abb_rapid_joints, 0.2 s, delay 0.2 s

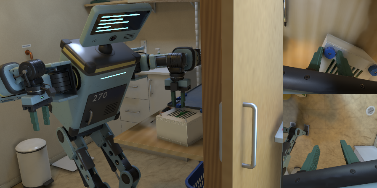R joints 127 103 -72 129 105 -110 5, 290 -473 172, 0 0 -100, 39 -92 0, 50. L joints 125 31 -85 105 -85 97 -3, 484 112 122, 0 1 -100, 98 21 0, 32. Torso joints 356. Base. Camera 1301 -970 542, -67 69 -26, 73 68 -7
T_ROB_R: MoveAbsJ [127.3,103.4,-72.3,129.2,104.7,-109.5,5.1], vmax, fine, tool0;
T_ROB_R: g_MoveTo 50.4;
T_ROB_L: MoveAbsJ [125.1,30.7,-84.6,104.6,-84.5,96.8,-3.3], vmax, fine, tool0;
T_ROB_L: g_MoveTo 32.4;
Set_torso [355.5];
Set_base [0.0,0.0,0.0];

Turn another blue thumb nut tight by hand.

T_ROB_R: MoveAbsJ [126.1,103.5,-71.6,129.2,104.6,-109.0,5.0], vmax, fine, tool0;
T_ROB_L: MoveAbsJ [125.7,30.8,-85.7,104.5,-84.0,95.9,49.9], vmax, fine, tool0;
Set_torso [356.7];
Set_base [0.0,0.1,0.0];
